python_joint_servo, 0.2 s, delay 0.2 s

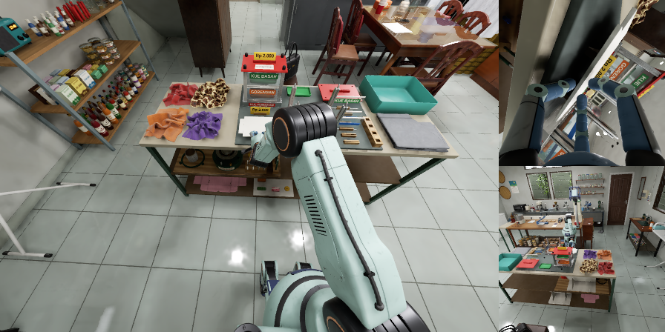R joints -21 54 96 29 -47 -15, 676 188 848, 91 -1 -42, 42 0 91, 23, tips 0 -20 147, 17 10 146, -17 10 146. Torso joints 270. Base. Camera 43 213 1507, 55 3 -84, 5 -100 0
arm.servo_j([-0.368, 0.944, 1.682, 0.510, -0.815, -0.259])
arm.gripper.move(0.023)
arm.move_thumb(0.000, -0.020, 0.147)
arm.move_index(0.017, 0.010, 0.146)
arm.move_middle(-0.017, 0.010, 0.146)
torso.move(0.270)
base.move(0.000, 0.000, 0.000)

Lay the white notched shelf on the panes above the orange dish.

arm.servo_j([-0.359, 0.964, 1.629, 0.512, -0.782, -0.275])
arm.move_thumb(0.000, -0.020, 0.146)
